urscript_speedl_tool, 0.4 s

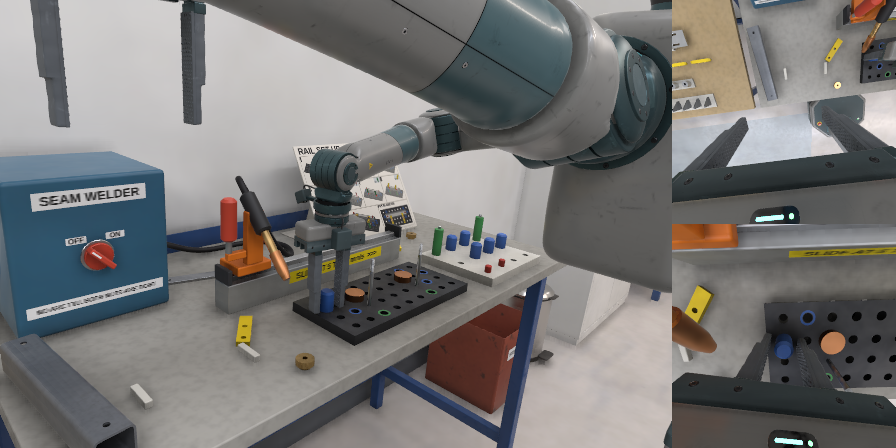R 8 409 845, 0 100 0, 82 0 57, 45. L -213 46 519, 0 100 0, 71 0 71, 128. Base. Camera 444, 2 28 96, 100 -6 0

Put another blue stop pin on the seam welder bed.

speedl(in_tool([-0.001, 0.000, -0.102, 0.00, 0.00, 0.00]), a=5) # right
rq_move(166) # right
speedl(in_tool([0.000, 0.000, 0.000, 0.00, 0.00, 0.00]), a=5) # left
rq_move(0) # left
set_base([0.000, 0.000, 0.000])
